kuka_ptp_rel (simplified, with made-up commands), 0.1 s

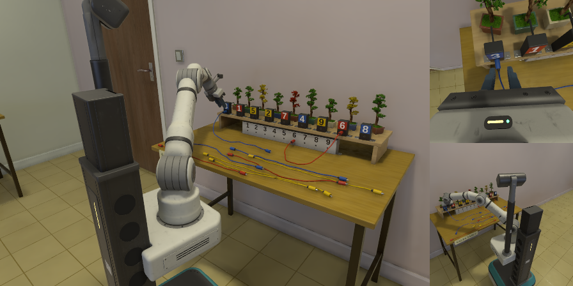R joints -45 47 54 -27 54 51, 676 497 163, 57 5 -82, 10 -100 1, 26. Torso joints 310. Base. Camera -370 -766 568, 57 74 -36, 78 -63 -4

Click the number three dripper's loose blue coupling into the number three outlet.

PTP_REL {A1 0.30, A2 -1.30, A3 2.03, A4 -1.67, A5 1.05, A6 4.18}
